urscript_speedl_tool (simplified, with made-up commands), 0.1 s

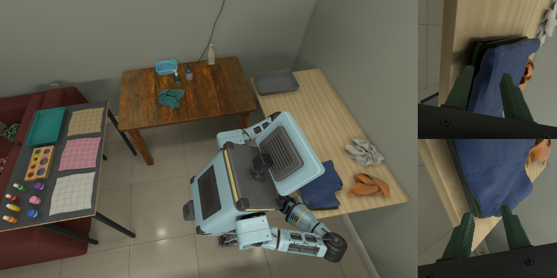R 527 1340 405, 82 56 15, 56 -83 7, 36. L 494 1339 618, 81 56 15, 56 -83 8, 36. Base. Camera 2207, -3 83 55, 100 4 0

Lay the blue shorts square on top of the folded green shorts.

right: speedl(in_tool([0.000, 0.001, -0.005, 0.00, 0.00, 0.00]), a=5)
right: rq_move(172)
left: speedl(in_tool([0.000, 0.000, 0.000, 0.00, 0.00, 0.00]), a=5)
left: rq_move(172)
set_base([0.000, 0.000, 0.00])
